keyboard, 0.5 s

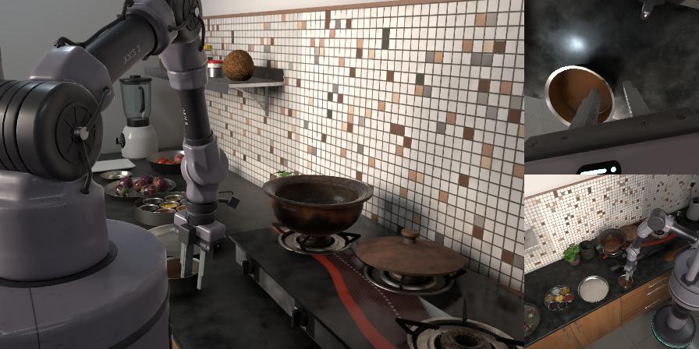R -148 514 1040, -12 99 9, 77 16 -62, 40. Camera 559, 0 26 97, 100 0 0

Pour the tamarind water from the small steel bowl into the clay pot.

> a1 w1 x40
